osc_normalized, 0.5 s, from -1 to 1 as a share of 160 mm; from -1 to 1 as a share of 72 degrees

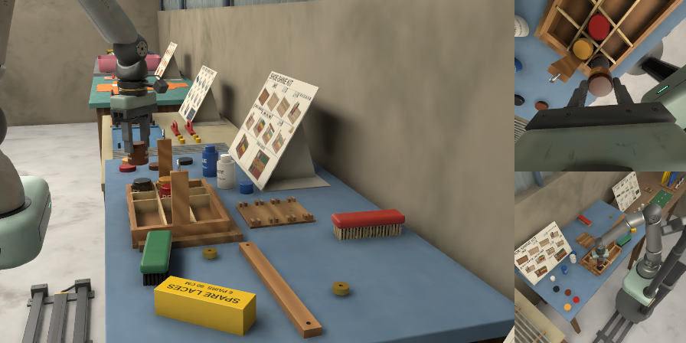R 340 196 145, 0 0 -100, -69 -73 0, 48. Base. Camera 286 -1065 441, 26 92 -28, 96 -27 0

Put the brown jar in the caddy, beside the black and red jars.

[0.038, -0.380, -0.201, 0.004, 0.001, -0.022, 0.31, 0.000, 0.000, 0.000]
